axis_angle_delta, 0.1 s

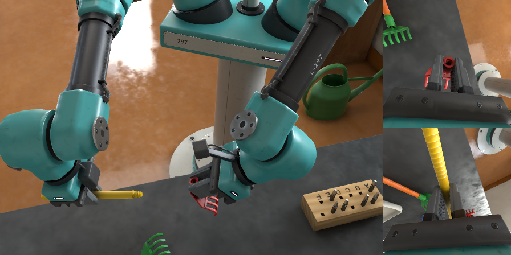R 799 -122 889, -22 18 -96, -96 -22 17, 13. L 706 64 879, 9 -72 -68, -98 -19 6, 17. Camera 1173 196 1544, -66 -21 -72, -31 95 1

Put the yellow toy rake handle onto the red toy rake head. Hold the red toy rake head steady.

right position: -0.4 0.4 1.5; rotation: 0.15 0.39 -0.91 9.4; gripper: 0.0
left position: -0.8 0.1 0.7; rotation: -0.92 -0.19 -0.33 9.1; gripper: 0.0
